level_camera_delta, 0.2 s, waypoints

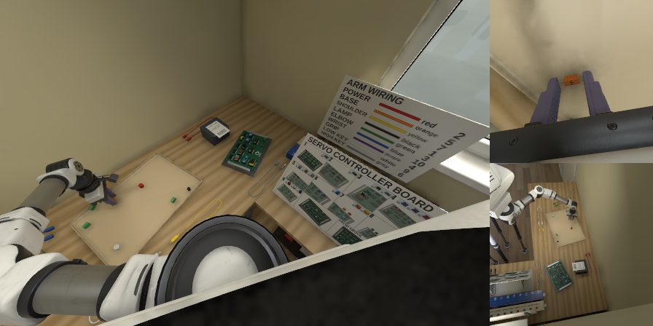R -563 657 274, 0 100 -1, 52 -1 -86, 31. Base. Head -15 55. Camera 688, 0 82 57, 100 0 0

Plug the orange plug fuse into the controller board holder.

R499505500500500500500 B500500500
